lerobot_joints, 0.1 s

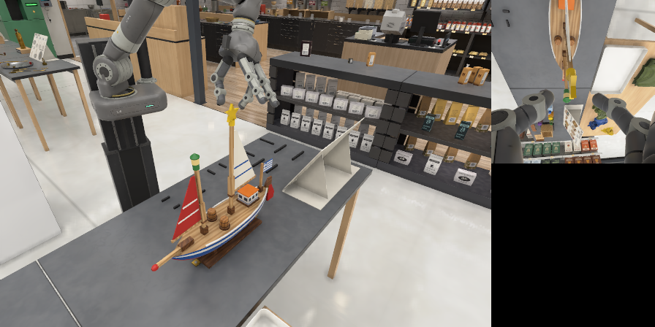R joints -46 37 -36 66 -29 91 -27, 695 191 510, 22 -33 -92, 94 32 11, 54, tips 0 -40 176, 30 121 160, 0 38 178, -30 123 159. Torso joints 950. Base. Camera 1353 -191 776, -71 46 -53, 54 84 1
{"j1.pos": -46.3, "j2.pos": 37.2, "j3.pos": -35.5, "j4.pos": 65.5, "j5.pos": -28.6, "j6.pos": 90.9, "j7.pos": -26.7, "grip.pos": 36, "thumb_x.pos": 0.0, "thumb_y.pos": -39.5, "thumb_z.pos": 175.7, "index_x.pos": 30.3, "index_y.pos": 121.4, "index_z.pos": 160.1, "middle_x.pos": 0.0, "middle_y.pos": 38.2, "middle_z.pos": 177.8, "ring_x.pos": -30.3, "ring_y.pos": 122.5, "ring_z.pos": 159.0, "t1.pos": 950.1, "forward.pos": 0.0, "left.pos": 0.0, "turn_left.pos": 0.0}

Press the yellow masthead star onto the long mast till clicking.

{"j1.pos": -45.3, "j2.pos": 37.1, "j3.pos": -35.8, "j4.pos": 60.2, "j5.pos": -31.2, "j6.pos": 97.7, "j7.pos": -30.8, "grip.pos": 39, "thumb_x.pos": 0.0, "thumb_y.pos": -42.6, "thumb_z.pos": 175.6, "index_x.pos": 30.3, "index_y.pos": 124.8, "index_z.pos": 157.4, "middle_x.pos": 0.0, "middle_y.pos": 40.6, "middle_z.pos": 177.7, "ring_x.pos": -30.3, "ring_y.pos": 124.0, "ring_z.pos": 157.7, "t1.pos": 950.1, "forward.pos": -0.2, "left.pos": 0.0, "turn_left.pos": 0.0}
